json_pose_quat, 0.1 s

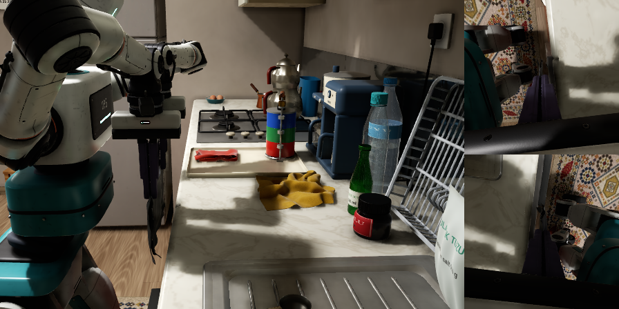R 266 -151 118, 0 0 -100, -100 -1 0, 2. L 264 38 118, -1 0 -100, 100 1 -1, 2. Base. Camera 389 -973 446, 5 96 -29, 100 -5 0
{"right": {"position": [0.266, -0.151, 0.118], "rotation": [0.001, -0.709, 0.705, 0.002], "gripper": 0.002}, "left": {"position": [0.264, 0.038, 0.118], "rotation": [0.001, -0.704, -0.710, 0.003], "gripper": 0.002}, "base": [0.000, 0.000, 0.000]}

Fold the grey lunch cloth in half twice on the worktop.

{"right": {"position": [0.281, -0.151, 0.118], "rotation": [-0.003, -0.709, 0.705, 0.002]}, "left": {"position": [0.280, 0.038, 0.118], "rotation": [0.001, -0.708, -0.706, 0.003]}}
